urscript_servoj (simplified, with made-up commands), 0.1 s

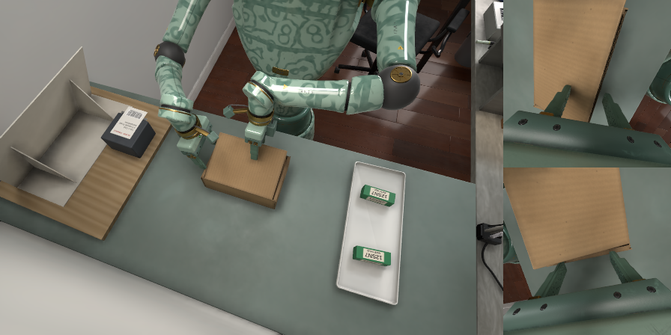R joints 53 20 -42 86 100 -127 -3, 514 -118 91, 0 22 -98, 100 2 0, 80. L joints 90 17 -98 100 101 -97 26, 457 28 117, 19 1 -98, -98 -2 -19, 60. Torso joints 372. Base. Camera 832 174 820, -39 -18 -90, -35 94 -4
right: servoj([0.9241, 0.3409, -0.7408, 1.4944, 1.7471, -2.2200, -0.0480])
right: rq_move(69)
left: servoj([1.5669, 0.3009, -1.7109, 1.7502, 1.7647, -1.6925, 0.4589])
left: rq_move(117)
set_torso([0.372])
set_base([0.000, 0.000, 0.0000])

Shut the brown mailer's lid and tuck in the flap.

right: servoj([0.9147, 0.3374, -0.7412, 1.4930, 1.7225, -2.2105, -0.0581])
left: servoj([1.5557, 0.2968, -1.7115, 1.7356, 1.8057, -1.6925, 0.4420])
left: rq_move(84)
set_base([0.000, 0.000, -0.0001])
